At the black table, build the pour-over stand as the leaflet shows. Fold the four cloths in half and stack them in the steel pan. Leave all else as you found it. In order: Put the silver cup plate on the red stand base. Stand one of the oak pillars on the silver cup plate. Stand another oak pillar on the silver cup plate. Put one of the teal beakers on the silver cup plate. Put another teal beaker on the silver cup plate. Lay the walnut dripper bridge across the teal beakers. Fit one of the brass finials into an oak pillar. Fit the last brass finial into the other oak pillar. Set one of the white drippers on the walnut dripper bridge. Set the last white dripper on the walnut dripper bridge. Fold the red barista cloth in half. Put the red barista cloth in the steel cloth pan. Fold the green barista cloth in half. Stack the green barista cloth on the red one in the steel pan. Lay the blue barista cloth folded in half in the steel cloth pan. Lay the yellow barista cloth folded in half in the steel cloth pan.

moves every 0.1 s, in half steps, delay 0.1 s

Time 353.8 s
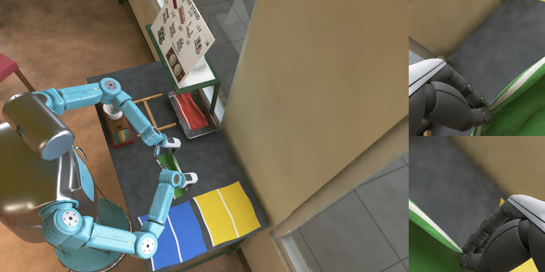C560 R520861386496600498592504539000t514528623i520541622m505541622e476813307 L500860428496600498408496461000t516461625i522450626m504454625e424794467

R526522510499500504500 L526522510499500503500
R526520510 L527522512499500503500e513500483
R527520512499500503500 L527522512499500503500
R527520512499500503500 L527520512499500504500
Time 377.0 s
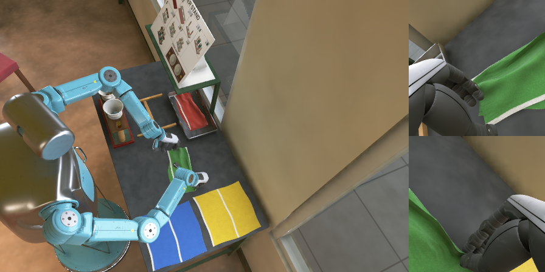C560 R531870391491599496592510539000t514528623i520541622m504541622e477811320 L497862434494599491409491461040t515480624i521426625m504425625e427779471

L545490502511500494500
L543492503508500493500
L539492502508500493500
L530494503507502496500
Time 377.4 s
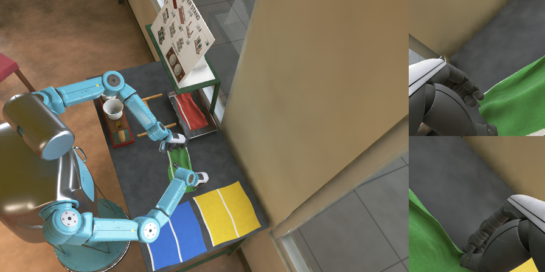C560 R531870391491599496592510539000t514528623i520541622m504541622e477811320 L505861434498600497408497460040t515480624i521426625m504426625e430780466

L521496501506502498500
L513498500504500499500
hold
hold
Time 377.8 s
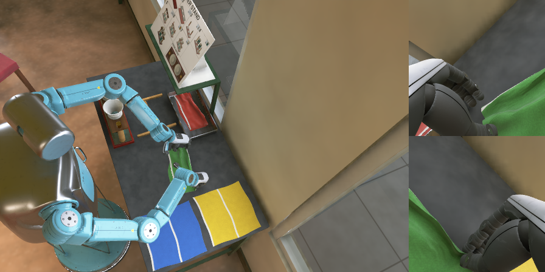C560 R531870391491599496592510539000t514528623i520541622m504541622e477811320 L509860434499600500408500461040t515480624i521426625m504426625e432780463

hold
L494502502499500498500
L488504502i500499500
L482506502
